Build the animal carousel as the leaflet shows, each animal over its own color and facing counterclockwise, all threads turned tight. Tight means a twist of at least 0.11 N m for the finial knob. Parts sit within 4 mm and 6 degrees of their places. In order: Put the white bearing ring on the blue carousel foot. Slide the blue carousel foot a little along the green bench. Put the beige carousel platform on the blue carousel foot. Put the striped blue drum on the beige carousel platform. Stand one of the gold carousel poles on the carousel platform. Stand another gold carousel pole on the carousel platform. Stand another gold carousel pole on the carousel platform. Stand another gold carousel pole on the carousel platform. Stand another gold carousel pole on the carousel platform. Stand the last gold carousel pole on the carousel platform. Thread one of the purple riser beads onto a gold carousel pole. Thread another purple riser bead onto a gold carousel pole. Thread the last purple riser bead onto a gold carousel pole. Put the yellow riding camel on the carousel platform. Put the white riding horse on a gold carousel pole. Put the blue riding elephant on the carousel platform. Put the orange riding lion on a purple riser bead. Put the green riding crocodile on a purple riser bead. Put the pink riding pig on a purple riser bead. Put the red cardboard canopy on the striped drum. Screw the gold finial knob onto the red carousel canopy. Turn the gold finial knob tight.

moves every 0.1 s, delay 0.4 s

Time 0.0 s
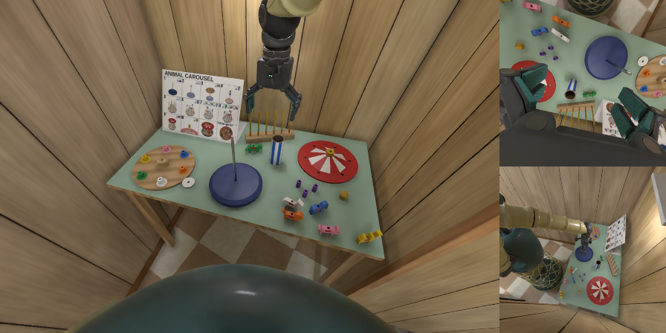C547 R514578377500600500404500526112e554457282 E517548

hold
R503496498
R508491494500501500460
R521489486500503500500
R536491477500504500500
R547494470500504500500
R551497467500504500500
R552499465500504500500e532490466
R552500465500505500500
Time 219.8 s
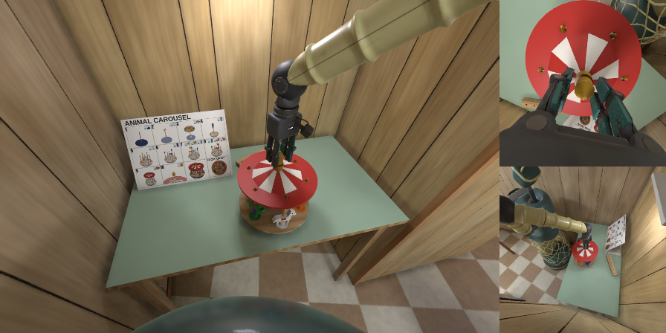C543 R522598371500600500422500438041e598473305 E503543

R500500500500446500500e524528513
R500500500500446500500
R500501500500446500500e518526511
R499501500501446500500
R499500500501446500500e515525510
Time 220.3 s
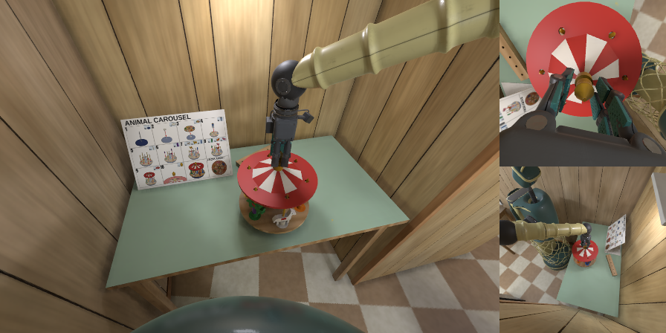C543 R522597370500600500511500401041e614488312 E503543

R500500499500446500500
R500500500500446500500e512523509
R500500500501447500500
R499500499500447499500e509521508
R499500500500450499500
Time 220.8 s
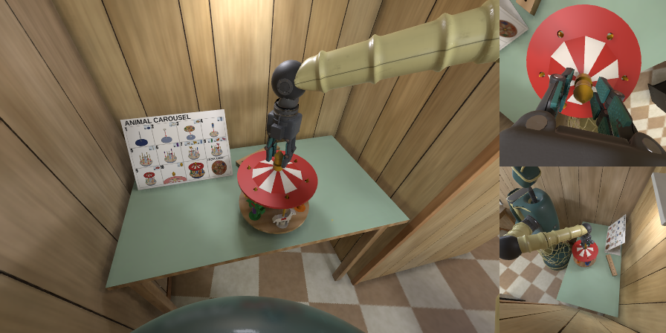C543 R522598371500600500590500457041e624502318 E503543

R500501501500468500500
hold
hold
R499499499500500500482
hold
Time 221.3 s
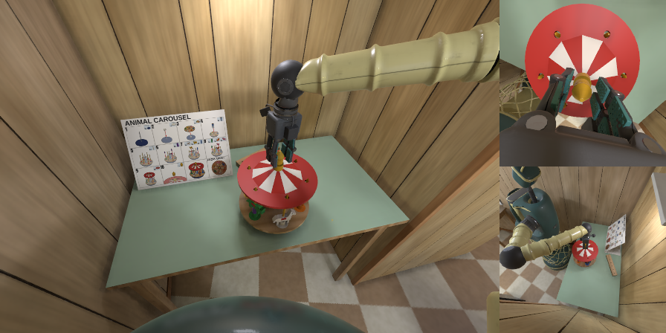C543 R522597371500600500586500552041e629513322 E503543

hold
hold
R501500501500504500500
R501500501500523500492e498493497
R501500501500543500500
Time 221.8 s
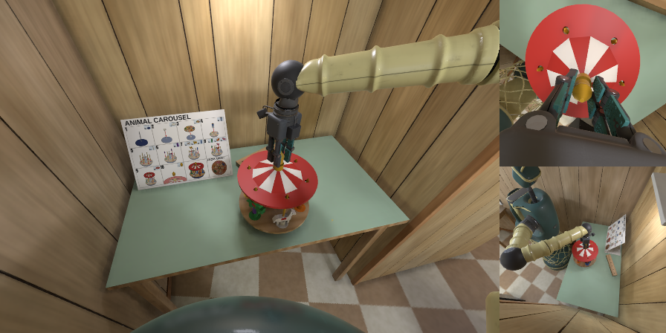C543 R522598370500600500580500561028e630514322 E503543

R501500501500553500500e492482493
R501500501500555500500
R500500501500555500500e489479493
R500500501500555500500
R499500501500555500500
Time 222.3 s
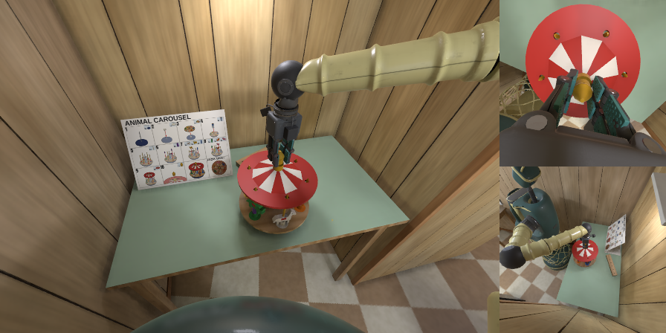C543 R522598370500600500595500532028e628510321 E503543

R499500501500555500500e485477491
R499500501500555500500
R499500501500554501500
R498500501500555500500e478473489
R498500502500555500500
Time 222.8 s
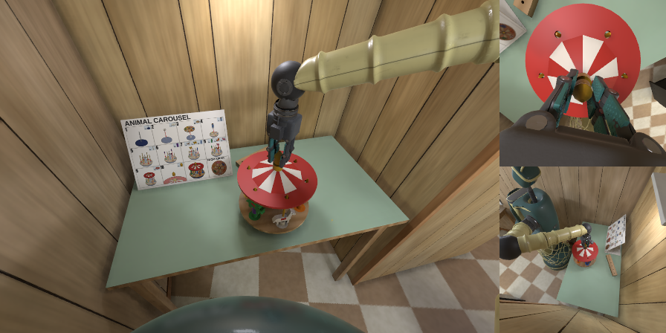C543 R522598370500600500577500437028e622499317 E503543

R498500502499554500500
R498500503499552500500e472474489
R498500503500539500504
R499500503501526500500
R499499503500519500500
